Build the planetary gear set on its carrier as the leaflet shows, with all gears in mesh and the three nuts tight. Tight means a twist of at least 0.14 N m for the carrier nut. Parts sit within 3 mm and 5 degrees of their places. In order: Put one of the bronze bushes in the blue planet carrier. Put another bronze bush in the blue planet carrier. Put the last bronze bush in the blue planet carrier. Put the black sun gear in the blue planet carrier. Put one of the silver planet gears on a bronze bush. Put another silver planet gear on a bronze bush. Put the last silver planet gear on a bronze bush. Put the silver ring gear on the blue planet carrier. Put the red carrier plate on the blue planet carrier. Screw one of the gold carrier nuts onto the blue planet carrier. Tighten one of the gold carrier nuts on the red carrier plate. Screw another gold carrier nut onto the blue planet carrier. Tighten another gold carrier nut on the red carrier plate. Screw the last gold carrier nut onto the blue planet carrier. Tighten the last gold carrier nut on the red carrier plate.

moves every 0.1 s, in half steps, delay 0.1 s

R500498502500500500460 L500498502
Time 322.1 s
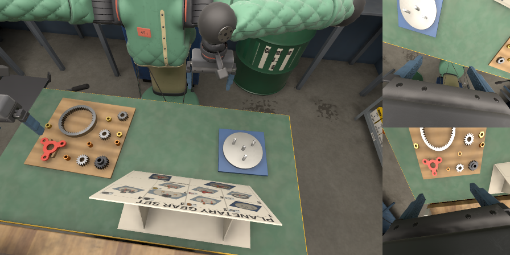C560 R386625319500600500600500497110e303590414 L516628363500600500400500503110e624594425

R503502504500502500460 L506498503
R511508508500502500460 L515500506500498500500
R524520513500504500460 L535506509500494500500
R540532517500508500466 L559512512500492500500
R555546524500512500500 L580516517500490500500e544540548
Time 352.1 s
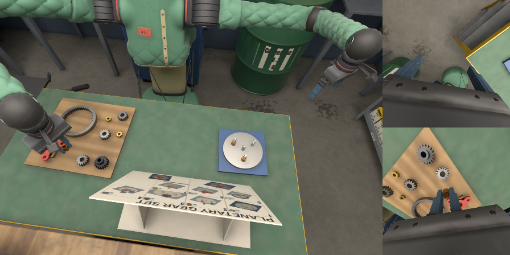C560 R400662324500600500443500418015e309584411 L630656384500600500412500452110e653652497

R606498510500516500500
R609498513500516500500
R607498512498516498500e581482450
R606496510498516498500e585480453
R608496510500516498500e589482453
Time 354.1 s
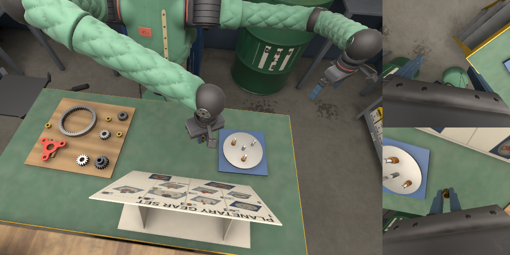C560 R515662333500600500407500463015e401570383 L630656384500600500412500452110e653651497

R606496510500516500500e619526500
R608496510500516500500e622528506
R609496513498516500500
R607498512498516498500
R597498511498514498500
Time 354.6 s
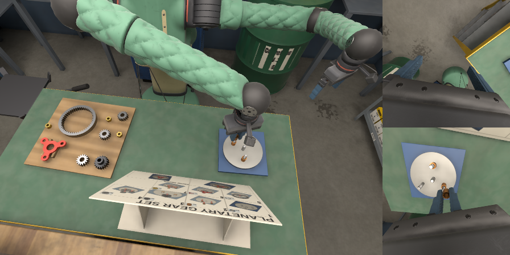C560 R544662336499600500403500477015e428574384 L630656384500600500412500452110e653651497

R580500507498512500500
R554510505500508500500
R531520506500506498500e545550492
R512520504e522548483
R502514502e514542484
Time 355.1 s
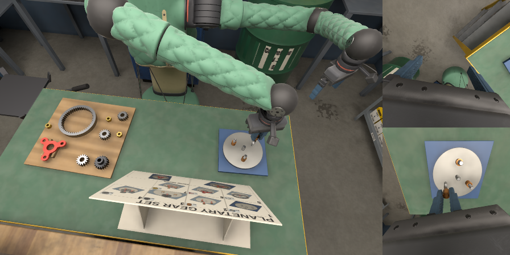C560 R561665337500600500401500485015e445582386 L630656384500600500412500452110e653651497

Re513532490
hold
hold
R498498502
hold
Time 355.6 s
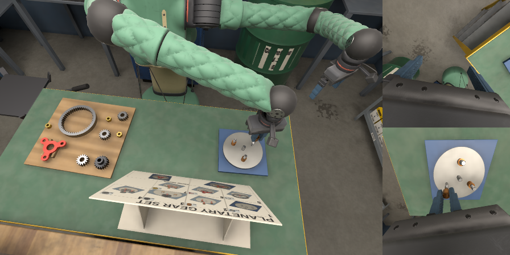C560 R561667338500600500401500485015e445585384 L630656384500600500412500452110e653651497

hold
hold
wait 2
R498502502
R496510501
R496514501
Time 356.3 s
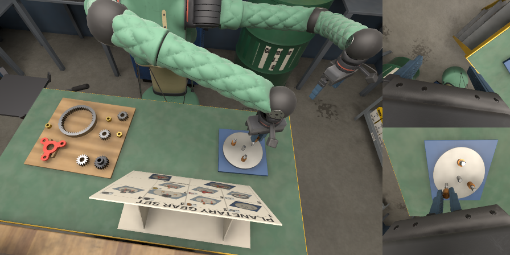C560 R561668337500600500401500485015e445585384 L630656384500600500412500452110e653651497

R498514502
R499520504
R497530504
R498532502
R498530502
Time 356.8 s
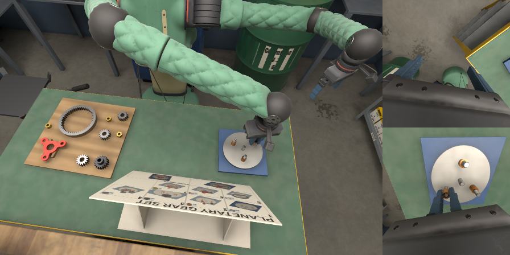C560 R561674337500600500401500485015e445588383 L630656384500600500412500452110e653651497

R498522502
R498512502
hold
hold
hold
R497498504498500500510
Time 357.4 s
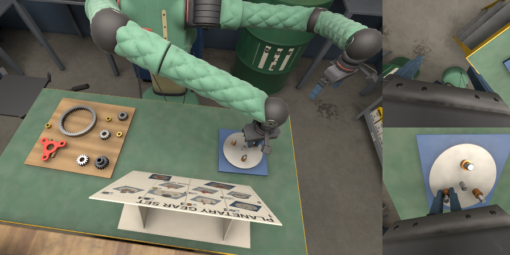C560 R561679337500600500401500485015e446590382 L630656384500600500412500452110e653651497

hold
hold
R498498502
hold
hold
R498490502
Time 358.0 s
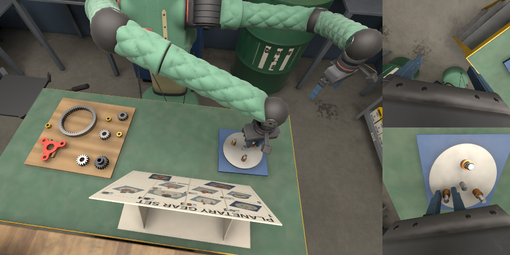C560 R561679337500600500401500485025e445590382 L630656384500600500412500452110e653651497

R498480502
R498462502
R497440504
R490430503
R480428501
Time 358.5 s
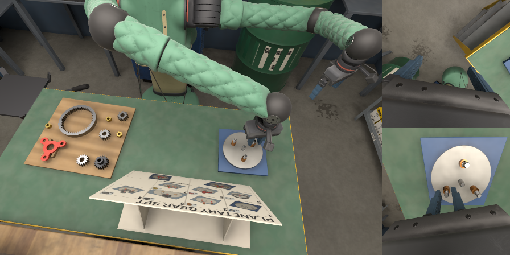C560 R561672337500600499401500485025e445587383 L630656384500600500412500452110e653651497

R460448499500500500515
R434472497
R410488496
R398498496e429484487
R394502496e425486488
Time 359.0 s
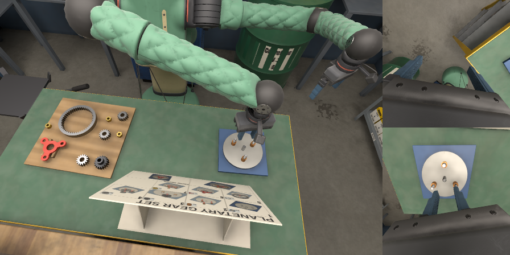C560 R548662337500600499401500485040e431579383 L630656384500600500412500452110e653651497

R392502496e423490490
R390502495
R392502496
R390502495
R390502493
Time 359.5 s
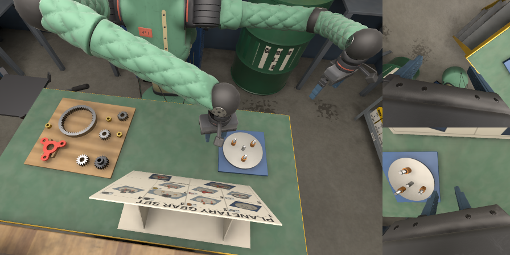C560 R520663335501600499401500485040e406572382 L630656384500600500412500452110e653652497

R392502492
R390502491e427502502
R390502489e427502504
R390500489e425506506
R391502487e425512506
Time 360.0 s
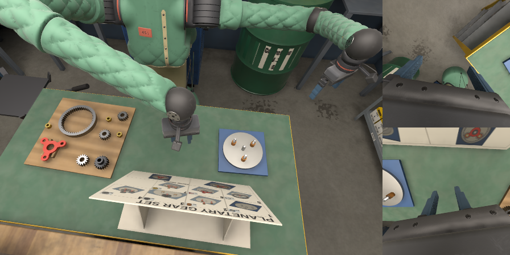C560 R492664332500600499401500485040e381570384 L630656384500600500412500452110e653652497

R389504485e426514508
R391502483e430514509
R393502484e432516511
R393502482e434518513
R391502481e433518515
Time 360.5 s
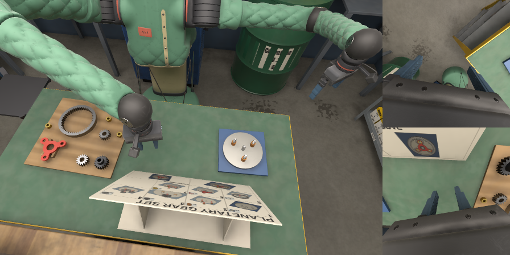C560 R463666327501600499401501486040e358571388 L630656384500600500412500452110e653651497

R391502481e435520516
R391502481e437520516
R393504482
R401502483
R419506487
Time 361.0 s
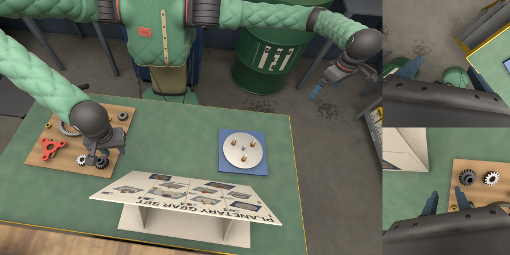C560 R435667321501600499401500486040e338575395 L630656384500600500412500452110e653651497

R439512490
R464516495
R484514498
R494508501
R498502502
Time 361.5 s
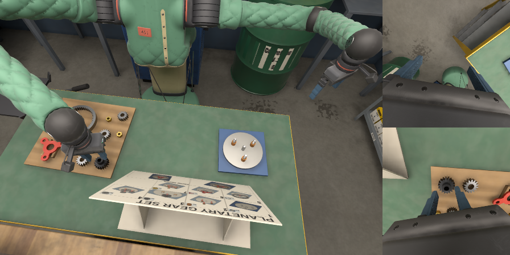C560 R422671319500600500401500485040e329579398 L630656384500600500412500452110e653651498

hold
hold
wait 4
R500504502
R500514502502500500500e516506486
R498522502
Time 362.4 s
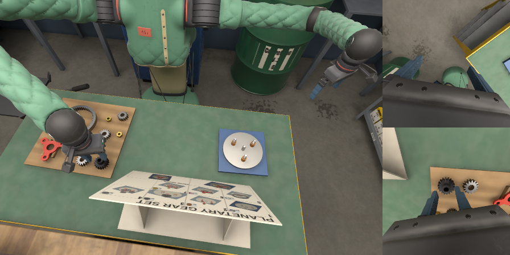C560 R422672319500600499401500485040e329580398 L630656384500600500412500452110e653651497

R498524502
R497520504
R497512504
R498504502
hold
